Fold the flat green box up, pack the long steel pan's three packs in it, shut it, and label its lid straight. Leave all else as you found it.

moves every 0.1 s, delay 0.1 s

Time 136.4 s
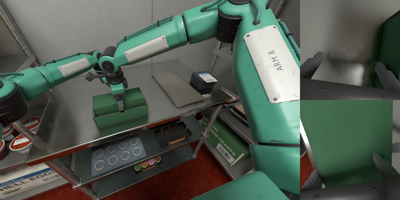C540 R465595358495599514465485592093e553506334 L451607400535593513535500406110e404549304 E482540

R501487496489500496500 L484484504
R501472498490500496500 L472475499
R500461498494500497500e498494496 L462469490e480486490
R499463500497500499500e497491495 L456466482e471482483
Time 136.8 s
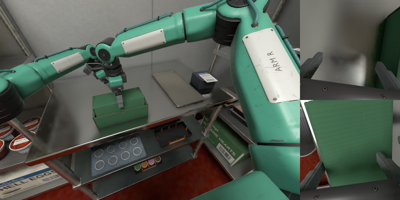C540 R466587357499600502465498594107e553508334 L442599400535593513535500406110e402547302 E482540

R497474504 L456467477e469482481
R495490513 L457469475
R492503520 L460471473499500501460
R495516514 L472475463498500505460
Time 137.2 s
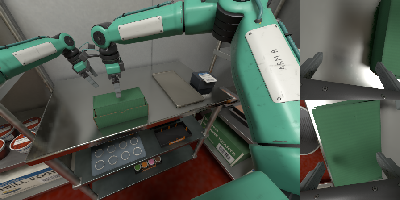C540 R464579362500600500465500594107e552505333 L424585392535593513535500406110e388538294 E482540

R499525504e493512507 L486482452496500510460e473476470
R502527497e495511506 L502489444495500513460e480473472
R502525496e496511506 L513495442494500514460e487474477
R502523497e496511506 L517499442494500515479e494476482
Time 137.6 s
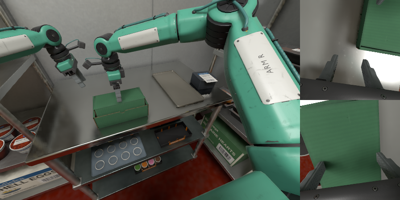C540 R463589364500600500465500594107e549510336 L420579372521597509535501407038e375528281 E482540

R502520498 L517500446494500515500e499477486
R501515499 L513501457495500512500e502483491
R501510500 L510500469496500508500e503489496
R501505500 L506500484497500504500
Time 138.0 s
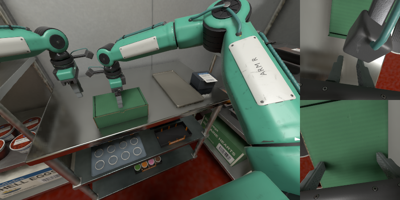C540 R463596363500600500465500594107e548513337 L425579351502600502536501407028e372518273 E482540

hold
L501500499
hold
R501500500
R501491500
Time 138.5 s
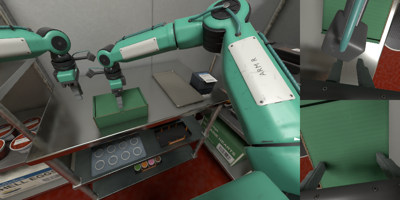C540 R463597363500600500465500594107e548513338 L426579349500600500536500407028e373517273 E482540

R504480500500500500460
R520473501503500501460e521485494
R538473502506500502460e540480491
R552479503508500504460e554482489
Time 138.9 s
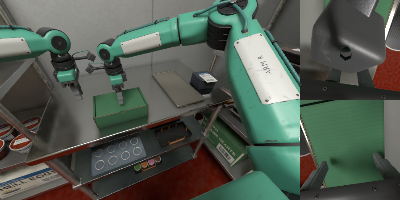C540 R467591363500600502465498594084e553510336 L426579349500600500536500407028e373517272 E482540

R559487505509500504461e560488488
R560491506510500503500e561493486
R559492506510501503500
R558491505509501503500e565513487
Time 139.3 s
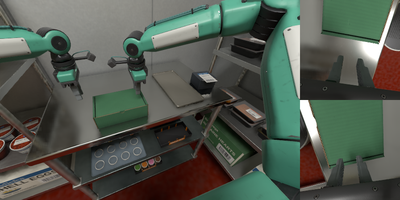C540 R489584366494599515465484592026e577503330 L426579349500600500536500407028e373517272 E482540

R559491505509500503500
R559492505509500503500e566528482
R559491505510500503500e564532478
R559492505510501503500
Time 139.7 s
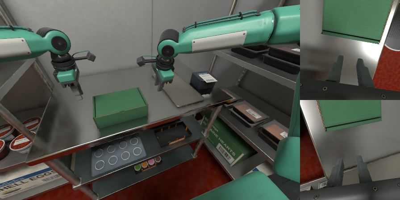C540 R514581368489595528467470589026e607511322 L426579349500600500536500407028e373517273 E482540

R557491505510501503500e557540471
R558492505510501503500
R559494507510501503500
R558498511512502503500
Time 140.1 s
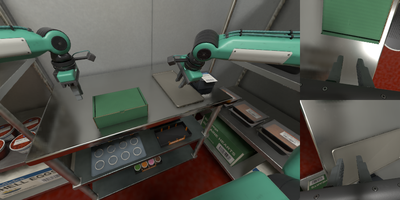C540 R539578370484589542470455584026e632528309 L426579349500600500536500407028e372517273 E482540

R557502514514502504500
R556505517516503505500
R555507518517504505500
R555508519517504504500
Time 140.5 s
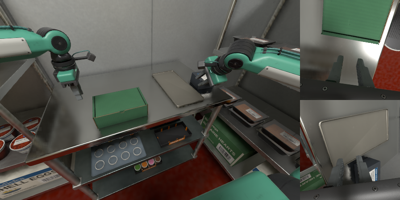C540 R564579376480578559475438574026e649551290 L426579349500600500536500407028e372517273 E482540

R555509519517504504500e513549456
R555508518517504505500e507546459
R551507517516504505500e503541464
R542507513513504504500e500527474
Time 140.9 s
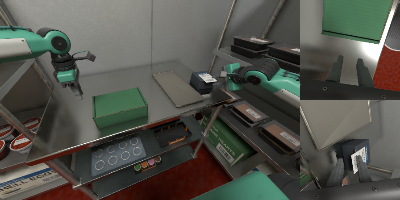C540 R587583384479560577484420558026e655572271 L426579349500600500536500407028e372517273 E482540

R529504509510503502500e500516482
R515501504e500507492
R504499501502500500500
R499498499
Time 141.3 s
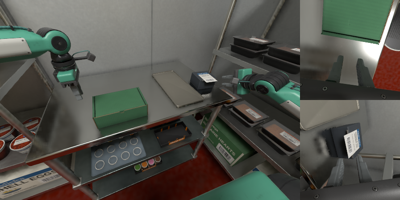C540 R601586389480547586489412546026e655581262 L425579349500600500536500407028e372517273 E482540

hold
R499499500501501501500
R498505507506501502500e501495501
R496511513511500503500e501494501
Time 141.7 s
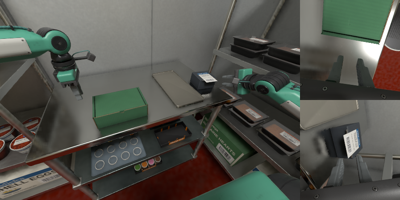C540 R601586389480546586490411545026e655581262 L426579349500600500536500407028e372517273 E482540

R495514514512500503500
R496512513511500502500
R497511513511500502500
R497511513511500503500e497507508
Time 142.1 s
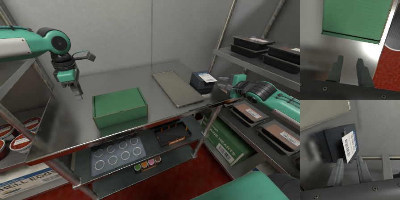C540 R599592395479532593493405531026e655581263 L426579349500600500536500407028e372517273 E482540

R497511512510501503500e500493511
R495509514507500501500e502472521
R494507516505500501500e502460527
R493504518503499501500e498460532
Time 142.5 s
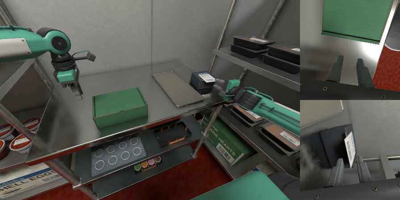C540 R598597402479518596496402517026e654578268 L426579349500600500536500407028e372517273 E482540

R493502517502499501500e496467530
R495500513501500500474
hold
hold
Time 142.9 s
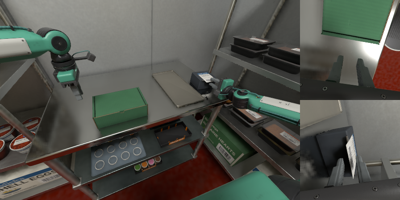C540 R596599409478514596497401514014e653565279 L426579349500600500536500407028e372517273 E482540

hold
hold
hold
hold
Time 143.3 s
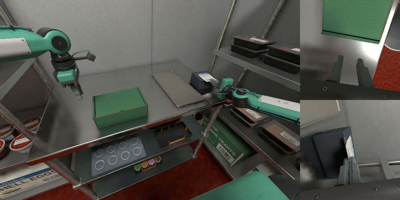C540 R596598410478513597497401513000e653565279 L426579349500600500536500407028e372517273 E482540

R501496495
R502489491
R504476482499500501500e506503481
R503467474498500500500
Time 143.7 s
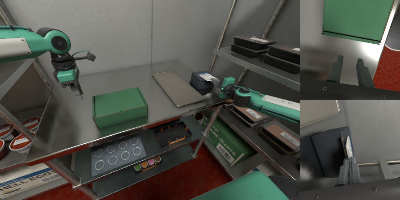C540 R596595407478514597497401514000e654566277 L426579349500600500536500407028e372517272 E482540

R490465469497499499500
R474467468
R458478473498498500500
R448488478498498500500
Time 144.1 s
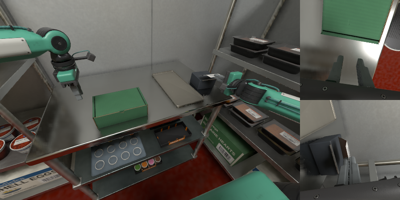C540 R590582395477517596496402517000e656566268 L425579349500600500536500407028e372517273 E482540

R444494481498498499500
R444496481499498499500
R444496481499498500500
R443495481499498500500
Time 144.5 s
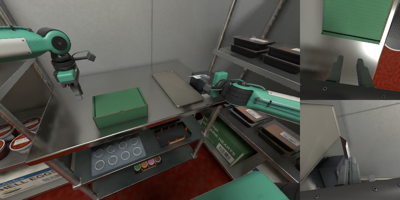C540 R567580388475520595495402519000e654562277 L426579349500600500536500407028e372517273 E482540

R442495481499497499500
R442496481499497499500e475479550
R443496480499498500500
R443494480499498500500
